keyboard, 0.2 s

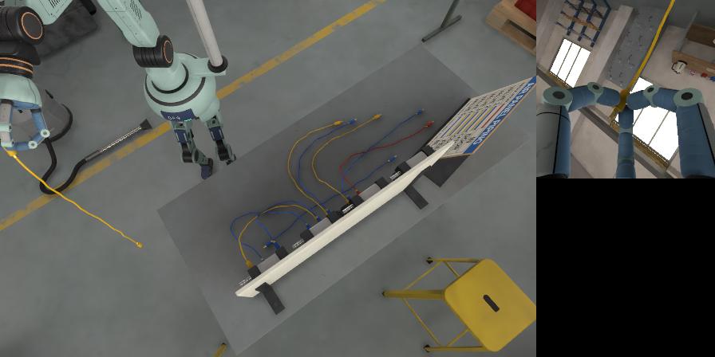R -564 531 285, -7 37 -92, 100 1 -7, 9, tips 0 -15 132, 9 5 130, -10 7 133. Base. Camera 2083, -8 93 36, 100 8 0

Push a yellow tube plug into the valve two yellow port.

> x9 B 0 0 6.2
